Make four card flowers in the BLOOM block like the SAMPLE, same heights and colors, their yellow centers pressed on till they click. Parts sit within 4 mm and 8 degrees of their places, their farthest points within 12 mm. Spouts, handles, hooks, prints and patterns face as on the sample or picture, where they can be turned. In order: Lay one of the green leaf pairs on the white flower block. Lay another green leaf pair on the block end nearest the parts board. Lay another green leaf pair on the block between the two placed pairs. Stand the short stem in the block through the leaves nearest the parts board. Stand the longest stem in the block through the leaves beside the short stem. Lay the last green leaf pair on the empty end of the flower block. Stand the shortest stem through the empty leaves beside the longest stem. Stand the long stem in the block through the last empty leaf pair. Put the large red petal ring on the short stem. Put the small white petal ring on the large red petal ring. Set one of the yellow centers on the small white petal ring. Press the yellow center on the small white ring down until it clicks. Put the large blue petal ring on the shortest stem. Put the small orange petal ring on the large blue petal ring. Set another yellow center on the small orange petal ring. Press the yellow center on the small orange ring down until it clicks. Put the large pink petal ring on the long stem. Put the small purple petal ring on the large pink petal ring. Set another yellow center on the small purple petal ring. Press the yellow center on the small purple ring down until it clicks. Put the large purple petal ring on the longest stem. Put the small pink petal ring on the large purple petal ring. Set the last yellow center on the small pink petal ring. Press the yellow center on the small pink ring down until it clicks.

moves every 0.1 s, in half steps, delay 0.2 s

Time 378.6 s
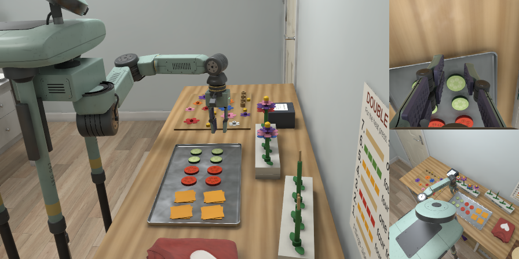C522 R513643604500600500597500475029e425588634

B497511560
B497509551
B498508544
B499506536
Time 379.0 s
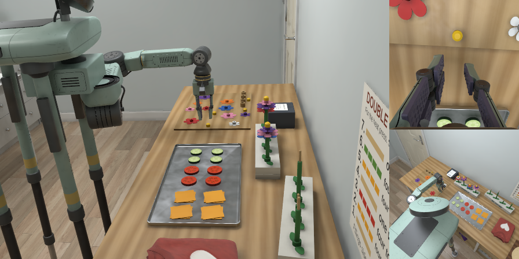C522 R502644633500600500600500492029e413588646

B499505526
B499503517
hold
hold
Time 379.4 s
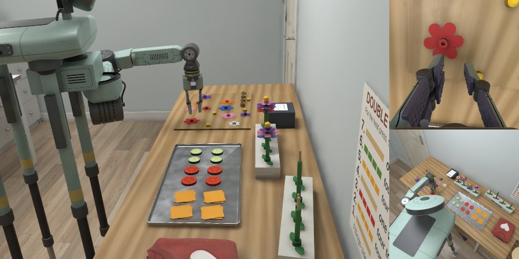C522 R492643651500600500600500503029e402588654

hold
R492526511 B500500501
R485554522
R485564519
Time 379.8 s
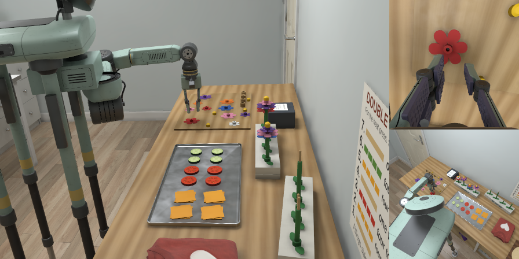C522 R491644653500600500600500504029e400589655

R493554508
R497532504
R498512501
hold
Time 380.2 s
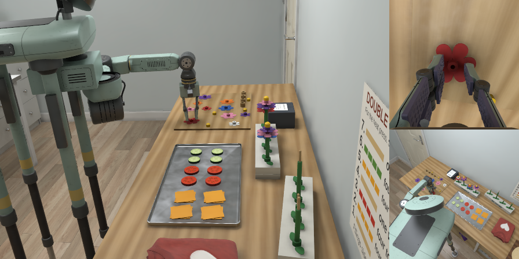C522 R488656656500600500600500505029e398595655

R500502500500500500480
hold
hold
hold
